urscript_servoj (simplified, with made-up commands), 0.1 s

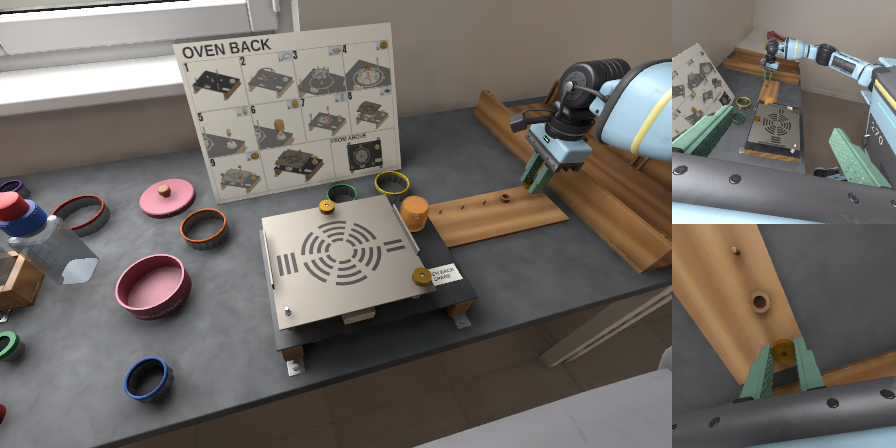R joints 111 55 -89 54 -90 83 -82, 587 -540 839, 0 1 -100, 99 -16 0, 24. L joints 97 42 -19 92 -57 91 -32, 499 208 1219, 0 -95 -33, -100 0 0, 110. Torso joints 385. Base. Head -14 49. Camera 198 -20 1285, 64 -16 -75, -25 -97 0
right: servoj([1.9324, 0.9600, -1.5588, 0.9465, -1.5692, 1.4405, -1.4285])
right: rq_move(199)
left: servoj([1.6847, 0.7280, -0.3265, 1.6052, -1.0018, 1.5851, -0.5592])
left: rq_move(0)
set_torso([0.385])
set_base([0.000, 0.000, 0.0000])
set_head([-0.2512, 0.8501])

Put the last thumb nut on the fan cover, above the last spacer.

right: servoj([1.9740, 1.0036, -1.5520, 1.0819, -1.5801, 1.4920, -1.4245])
right: rq_move(255)
set_base([0.000, 0.000, 0.0002])
